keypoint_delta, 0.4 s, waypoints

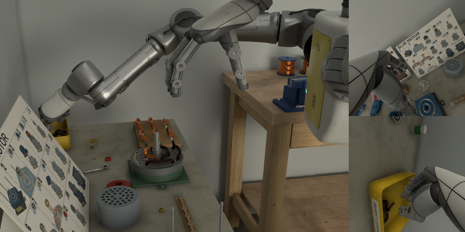R -388 482 1220, -29 65 70, -76 30 -59, 19, tips 16 33 134, 26 67 136, 7 68 135, -11 43 71. L 59 191 669, 0 100 0, 97 0 24, 104, tips 9 10 133, 25 -112 135, 6 -113 135, -11 -113 131. Base. Camera 566, 0 35 94, 100 0 0

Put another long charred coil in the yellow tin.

R624466438487536462512537452t500500500i500500500m500500500r500500500 L501500500499500501499499501 B500500500
